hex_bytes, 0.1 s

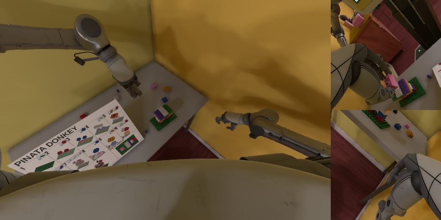R 358 691 282, 0 100 0, -81 0 59, 25, tips 15 22 123, 17 80 124, 7 47 80, -11 43 71. L -139 402 325, 16 98 14, -66 0 75, 25, tips 15 -31 133, 26 -72 135, 6 -72 135, -11 -47 60. Base. Camera 712, 0 87 50, 100 0 0

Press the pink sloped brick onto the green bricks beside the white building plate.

800800800800800800C0B80080080080080080080080080080080080073277A8BC8017FD824E65800800800800800800800800800800800800800800800
